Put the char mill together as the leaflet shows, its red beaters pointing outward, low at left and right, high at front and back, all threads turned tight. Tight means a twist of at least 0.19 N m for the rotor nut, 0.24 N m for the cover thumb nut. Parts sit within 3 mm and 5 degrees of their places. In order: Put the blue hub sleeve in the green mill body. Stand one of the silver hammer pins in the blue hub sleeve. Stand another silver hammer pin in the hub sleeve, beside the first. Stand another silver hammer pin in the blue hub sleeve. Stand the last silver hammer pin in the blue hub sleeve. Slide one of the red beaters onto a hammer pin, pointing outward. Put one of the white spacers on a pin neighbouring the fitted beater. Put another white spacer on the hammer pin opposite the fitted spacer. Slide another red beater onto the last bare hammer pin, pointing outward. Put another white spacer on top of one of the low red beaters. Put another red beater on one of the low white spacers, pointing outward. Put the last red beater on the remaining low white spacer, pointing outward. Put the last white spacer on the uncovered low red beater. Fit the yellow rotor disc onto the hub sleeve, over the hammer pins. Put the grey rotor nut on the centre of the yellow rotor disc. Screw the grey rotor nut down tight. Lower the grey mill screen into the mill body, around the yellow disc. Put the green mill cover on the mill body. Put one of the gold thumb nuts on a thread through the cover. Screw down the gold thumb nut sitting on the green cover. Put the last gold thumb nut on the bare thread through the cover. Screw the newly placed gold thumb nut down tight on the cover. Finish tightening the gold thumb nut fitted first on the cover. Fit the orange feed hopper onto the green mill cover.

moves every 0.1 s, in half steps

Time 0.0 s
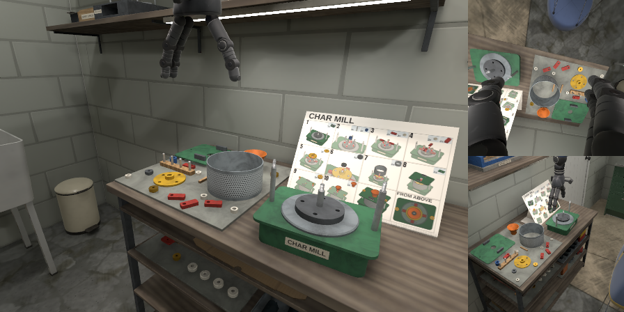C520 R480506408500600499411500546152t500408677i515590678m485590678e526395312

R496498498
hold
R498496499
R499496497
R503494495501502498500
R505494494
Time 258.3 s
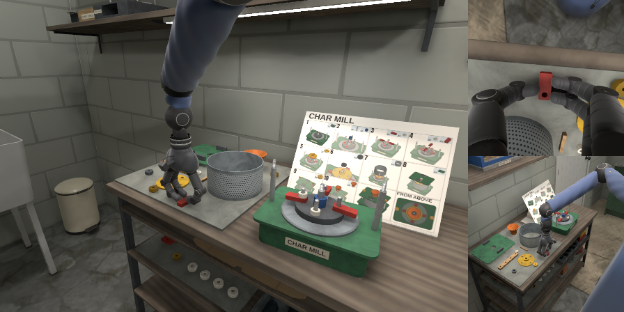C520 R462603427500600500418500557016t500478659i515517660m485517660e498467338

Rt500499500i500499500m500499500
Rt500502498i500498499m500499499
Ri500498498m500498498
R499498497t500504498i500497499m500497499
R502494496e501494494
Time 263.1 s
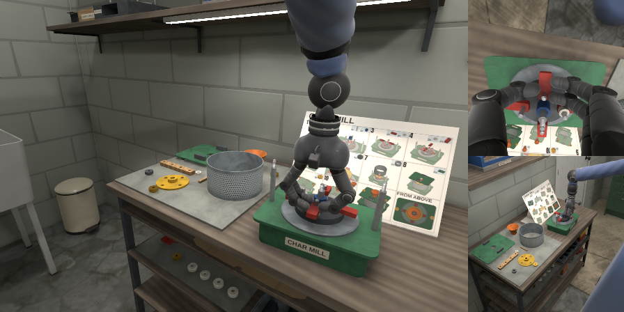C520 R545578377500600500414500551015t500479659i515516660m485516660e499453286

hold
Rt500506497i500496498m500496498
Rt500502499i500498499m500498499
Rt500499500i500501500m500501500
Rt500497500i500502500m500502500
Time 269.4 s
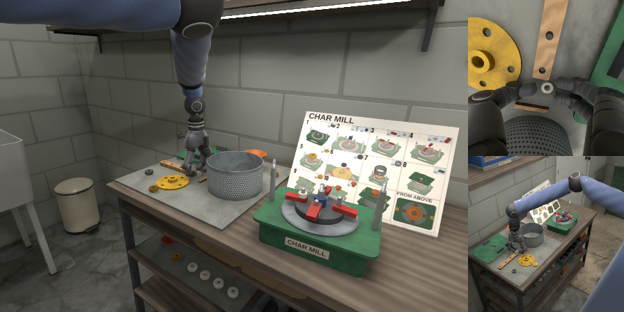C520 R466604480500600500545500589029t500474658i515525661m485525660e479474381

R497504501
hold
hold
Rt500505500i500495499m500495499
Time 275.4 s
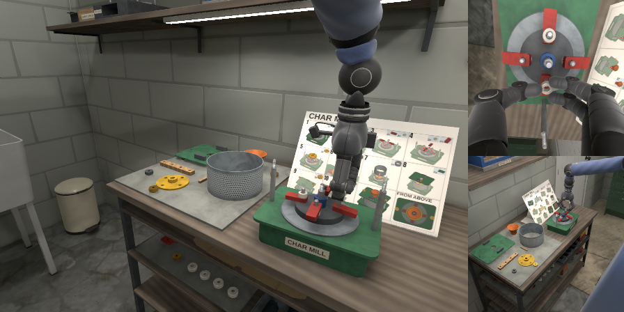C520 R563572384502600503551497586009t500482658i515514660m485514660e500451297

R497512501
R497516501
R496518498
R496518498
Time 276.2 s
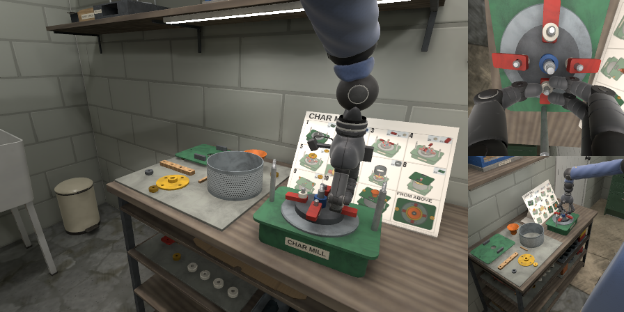C520 R562580384502600503551497586009t500482658i515514660m485514660e500456297

hold
R497498501
hold
Rt500502499m500496498
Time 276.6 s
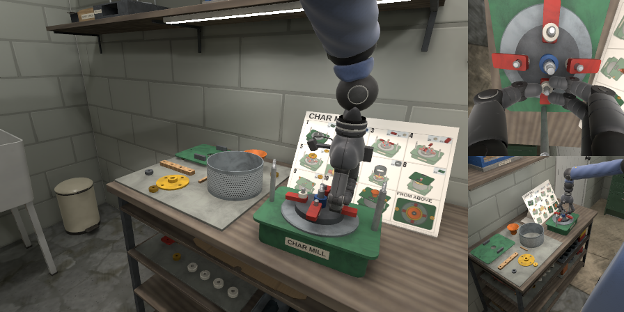C520 R562580384502600503551496586010t500482658i515514660m485514659e500456297

Rt500501500i500499500m500499500
Rt500499500i500501500m500501500
Rt500498500i500503500m500503500
Rt500497500i500504500m500504500
Rt500495500i500505500m500505500
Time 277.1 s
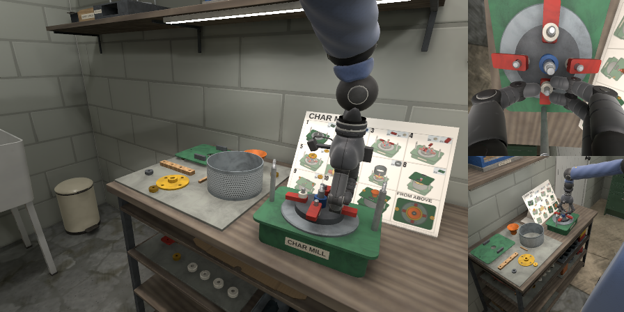C520 R562580384502600503551497586015t500479658i515517660m485517660e500456297

Rt500488501i500513500m500512500
Ri500513500m500512500
hold
hold
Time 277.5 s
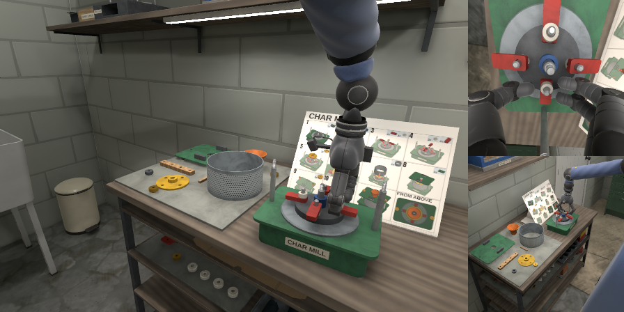C520 R562580384502600503551496586038t500468659i515529660m485529660e500456297

Rt500499499
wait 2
R498492499
R496488500
R492480503e500494509
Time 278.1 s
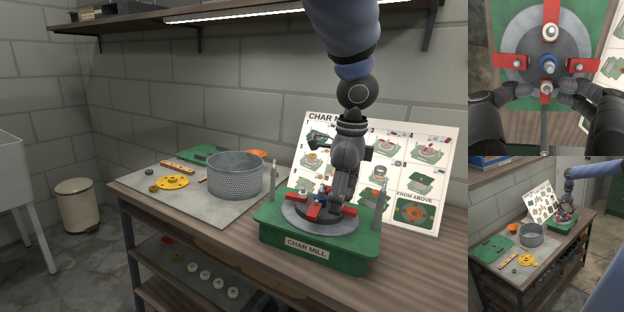C520 R562579384502600503551496586040t500468658i515530660m485530660e500455297

R486474506e498486508
R477466515500498500500
R464460522499498502500
R454456530497498501500
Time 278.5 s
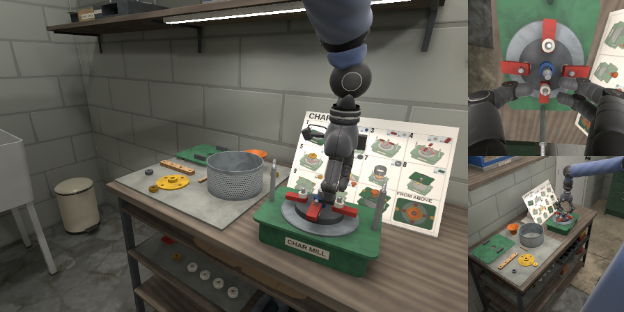C520 R558573387502600503550497587040t500468658i515530660m485530660e499451297

R443452539496498503500
R430448546496498503500
R420450552496498503500e496474531
R414458556496496503500e496476536
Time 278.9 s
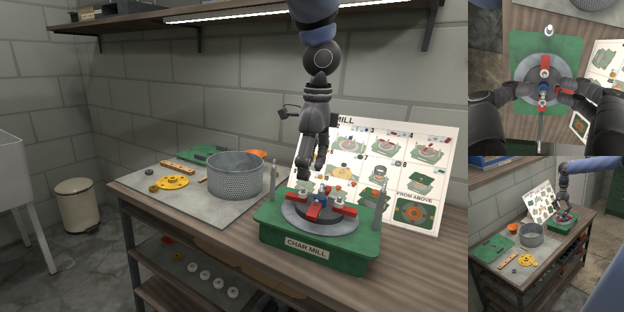C520 R544563396501600501549499587040t500468658i515530660m485530660e498445301

R410466560e496482534
R407480561499496502500e497490537
R407488561e498496539
R407498561499498502500e499504542
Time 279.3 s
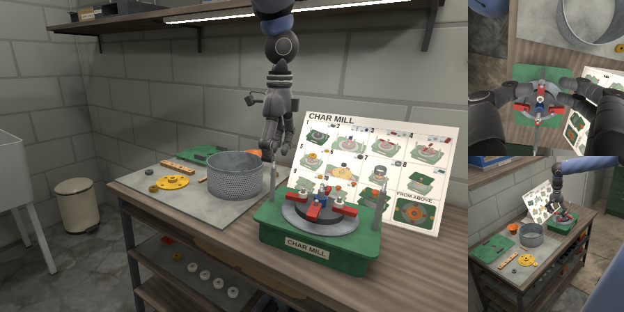C520 R524558409501600500546500589040t500468658i515530660m485530660e497441308

R407506561502496501500e500508545
R404518562e500512549
R402524563499496502500e499518560
R400528566499496502500e498522566
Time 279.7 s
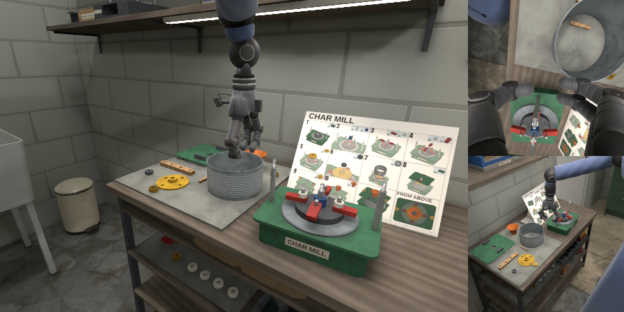C520 R504562422501600500544500590040t500468658i515530660m485530660e497443320

R400530566502496501500e496522567
R401534565502496501500e494524571
R402534563e491528576
R403538561502496501500e488530577
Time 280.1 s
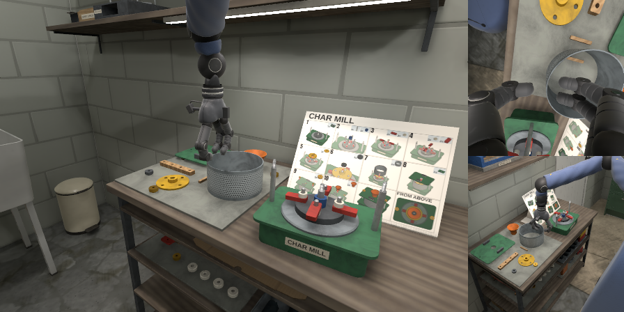C520 R483570436500600500542500591040t500468658i515530660m485530660e495446336

R405544560e486534578
R408548559502496501500e483538579
R411552558e480542580
R418554553500498500500
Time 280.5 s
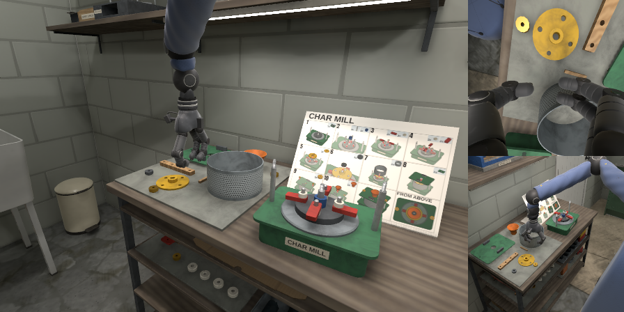C520 R463581449500600500539500592040t500468658i515530660m485530660e491453354

R428552547500498500500
R438550539502498501500
R449544530502498501500
R462536523e484526537
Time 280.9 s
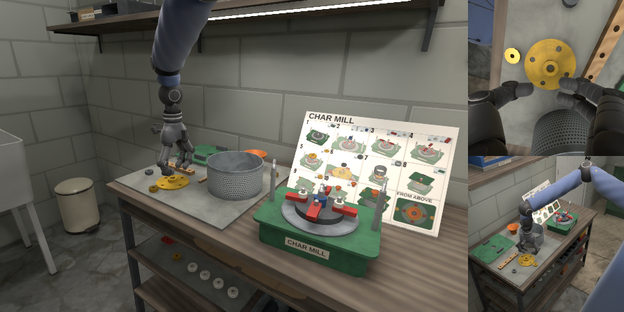C520 R450592458500600499538500592040t500468658i515530660m485530660e486462367

R469528518
R479518512
R487510507502498501500
R494504504
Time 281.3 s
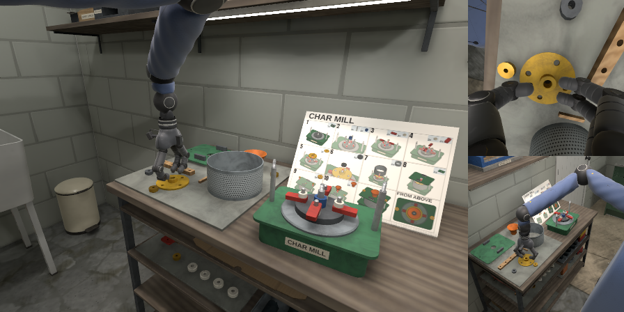C520 R445597461500600500538500593040t500468658i515530660m485530660e484465371

hold
hold
hold
hold
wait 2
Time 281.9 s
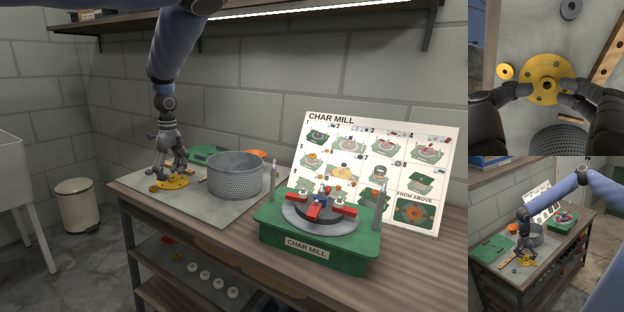C520 R445598461500600500537500593040t500468658i515530660m485530660e484466371

R497508501
R497520501
R497516501
hold
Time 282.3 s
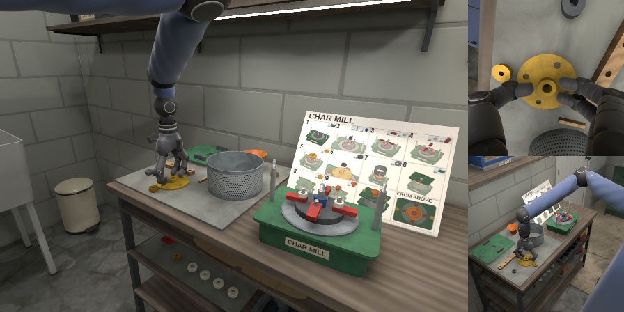C520 R445601461500600500537500593040t500468658i515530660m485530660e484468372

hold
hold
Rt500506500i500495500m500495500
R498498499
hold
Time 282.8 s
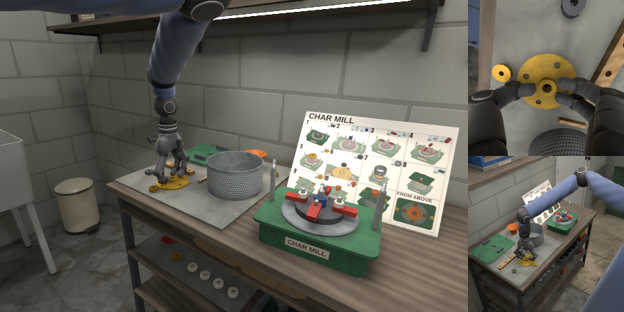C520 R445601461500600500537500593031t500473658i515526660m485526660e484468371

Rt500503500i500495500m500495500
Rm500495500
Rt500502500i500496500
Rt500503500i500496500m500500501
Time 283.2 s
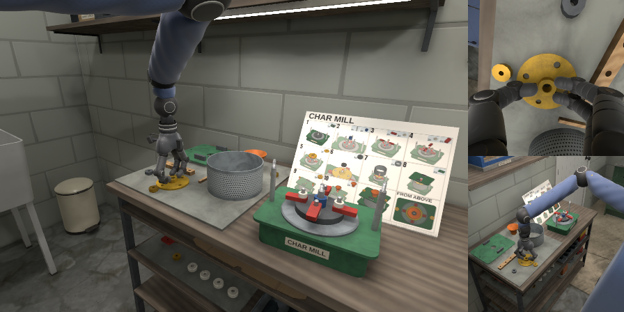C520 R445601461500600500537500593025t500475658i515523660m485523660e484468371

Rt500503500i500501500m500501500
Rt500504500i500501500
Rt500499500i500499500m500499500
Rt500501499i500496499m500496499
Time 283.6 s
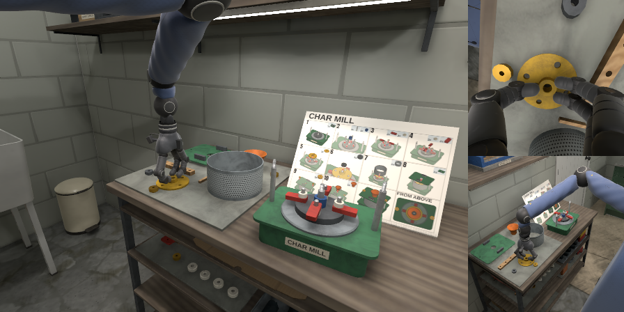C520 R445601461500600500537500593024t500477658i515523660m485523660e484468371

hold
R497496501t500503498m500496498
R498492499i500496498m500496498
R498484499t500504498i500495498m500495498
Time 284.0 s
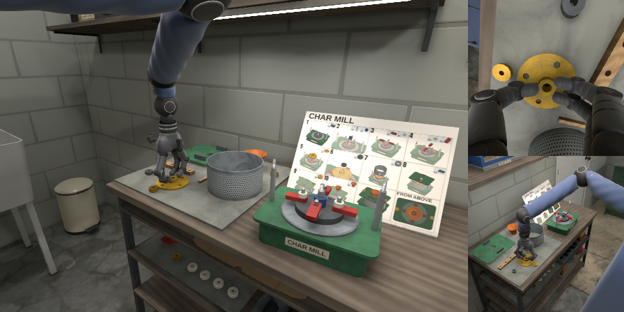C520 R445600461500600500537500593023t500477658i515522660m485522660e484468371

R498476499
R501464498t500505498i500494498m500495498
R505454494500498500500t500504499i500496499m500496499e503470490
R513442488t500500502i500499501m500499501
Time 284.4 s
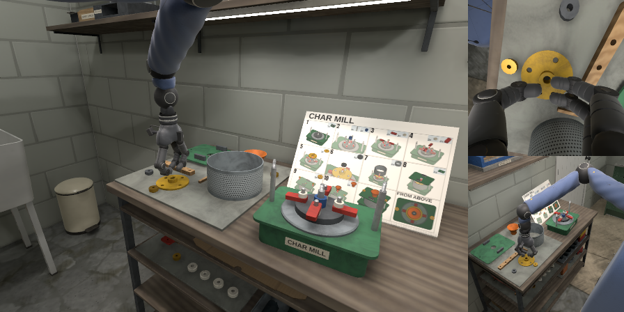C520 R447592460500600500536500593012t500482656i515516658m485517658e485463369

R521432484498498499500t500501503i500497502m500497502
R531426478498498499500t500502502i500497502m500497502
R523448485t500504501i500496501m500496501
R507480495t500505500i500495500m500495500
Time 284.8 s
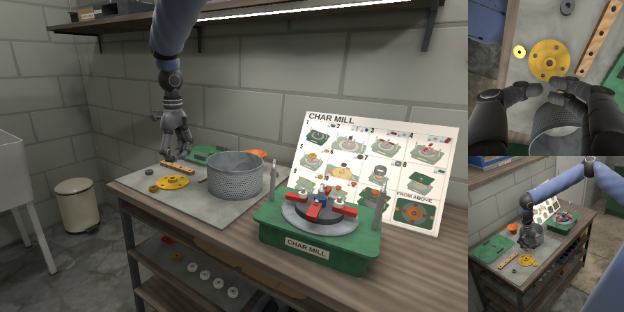C520 R452580457500600500536500593006t500484659i515513660m485513660e487454362

Rt500504500i500495500m500495500
R497498501500500500500t500501500i500498500m500498500
Rt500490500i500512500m500511500
R496494498t500481500i500519499m500519499
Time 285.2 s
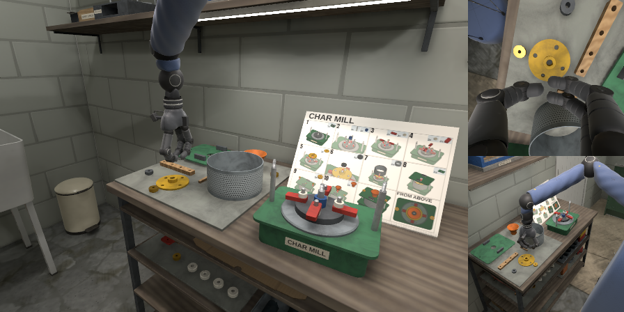C520 R452580457500600500536500593012t500482659i515516660m485516660e487454362

R496496500i500518500m500518500
R495500502i500511500
R494506504m500505500
R491510504
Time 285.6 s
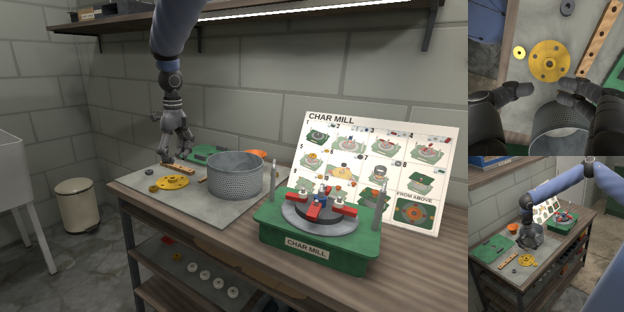C520 R451581457500600500536500593039t500468659i515530660m485530660e487455363

R488514505
R487520507
R485526508500502500500
R482532509
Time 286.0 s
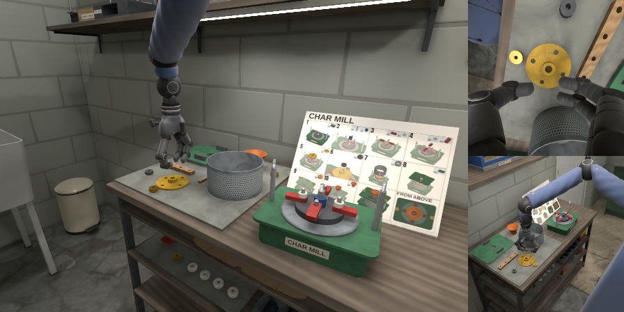C520 R449586459500600500536500593040t500468659i515530660m485530660e487458365

R482534509
R485534508e493522519
R487530507501502498500
R487526507
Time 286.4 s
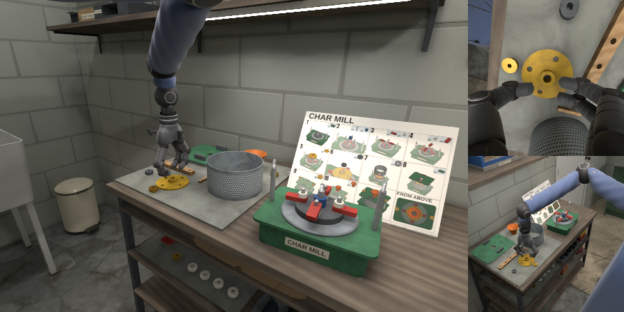C520 R446594460500600500537500593040t500468659i515530660m485530660e485463369

R489520504
R492516503
R495510502
R496504500
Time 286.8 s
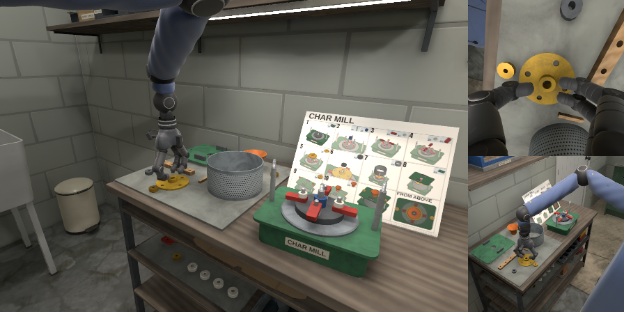C520 R445597461500600500537500593040t500468659i515530660m485530660e485466371

R497500501
hold
hold
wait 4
R496512500
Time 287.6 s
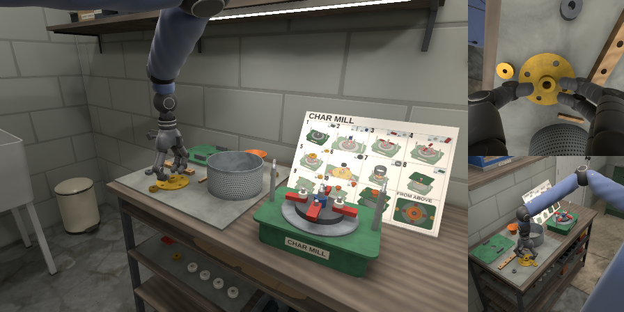C520 R445598461500600500537500593040t500468659i515530660m485530660e485466371

R496526500
R498520499
hold
R497496501500500500500
hold
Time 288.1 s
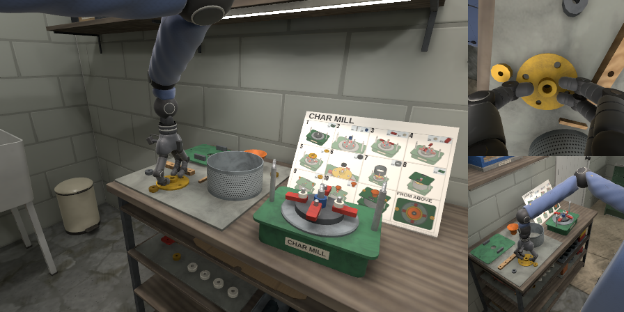C520 R445602461500600500537500593040t500468659i515530660m485530660e485469371

Rt500507500i500496500m500496500
Rt500508500i500495500m500495500
Ri500495500m500495500
Ri500495500m500495500
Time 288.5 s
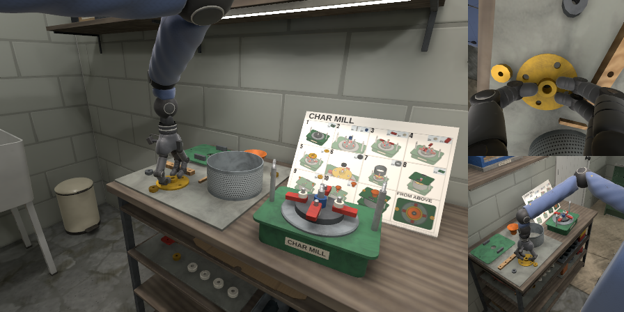C520 R445602461500600500537500593028t500475659i515526660m485526660e484469371

Ri500495500m500495500
Rt500496500i500495500m500495500
Rt500498500i500499500m500499500
Rt500503497i500497498m500497498
Rt500510495i500493496m500493496
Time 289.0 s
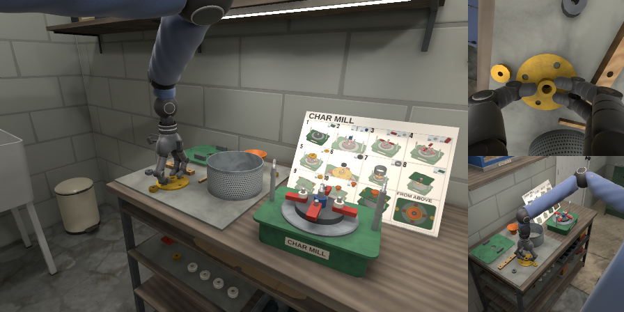C520 R445601461500600500537500593026t500474658i515522660m485522660e484469371

Rt500513494i500490495m500490495
Rt500510495
Rt500512495i500489495m500489495
hold
R498494499i500488495m500488495
R498492499t500511495
R497486501
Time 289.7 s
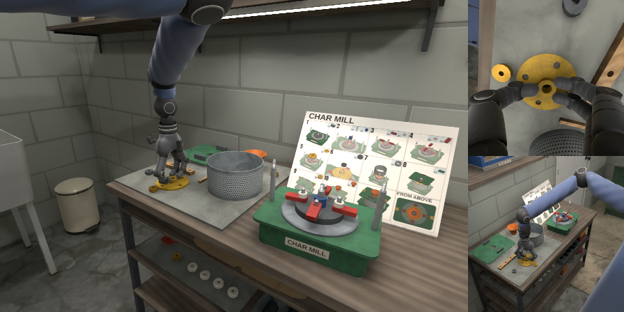C520 R445601461500600500537500593023t500476658i515522661m485522660e485469371

R497482501
R497480501
R497482501
R497486501
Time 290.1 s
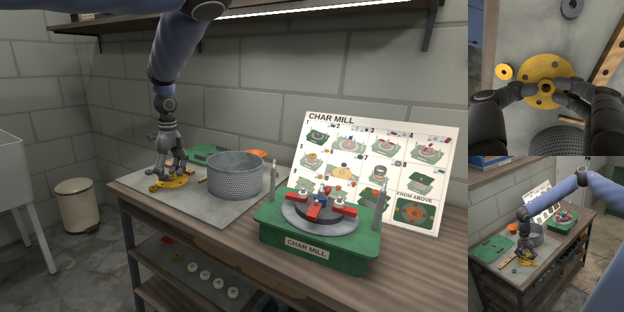C520 R445598461500600500537500593022t500476659i515520660m485521660e485468371

hold
hold
R496490498
Re498496504
hold
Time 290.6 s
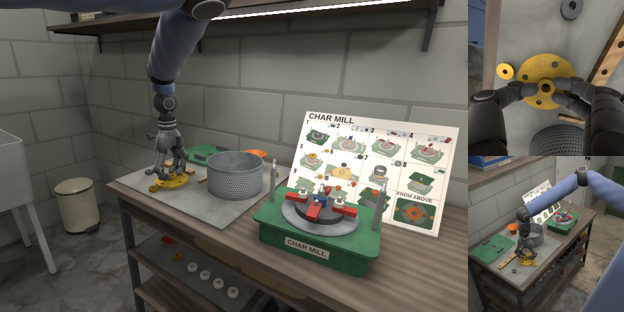C520 R445598461500600500537500593022t500476659i515520660m485521660e485467371

hold
hold
R500490500
R500484500
R502474496
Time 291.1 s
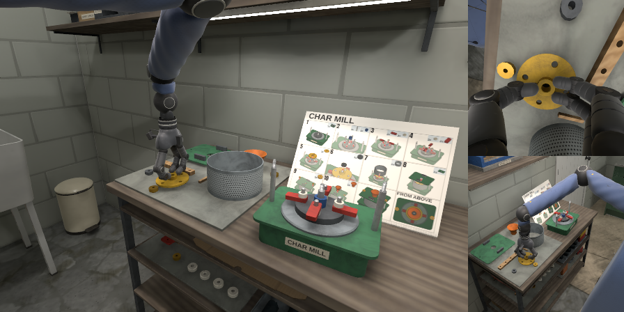C520 R445597461500600500537500593022t500476659i515520660m485521660e485466370

R506466492t500513493i500490495m500490495e501480494
R514452489e506472483
R518440487500498500500e506464479
R524432483e507458472
